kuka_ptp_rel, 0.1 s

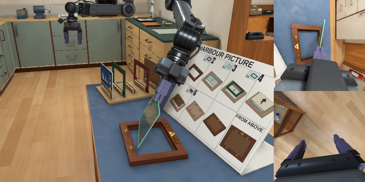R joints 4 -3 5 95 18 -95 122, 461 -269 992, 7 9 -99, 57 -82 -3, 94. L joints 28 27 65 41 -25 -53 17, 499 736 1000, 58 13 -80, 74 -48 47, 2. Torso joints 673. Base. Camera 900 1295 1319, -46 -79 -39, -86 50 0

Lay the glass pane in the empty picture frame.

L: PTP_REL {A1 0.29, A2 1.14, A3 -0.35, A4 -3.43, A5 0.83, A6 2.21, A7 -1.11}
L: GRIP(0.5)
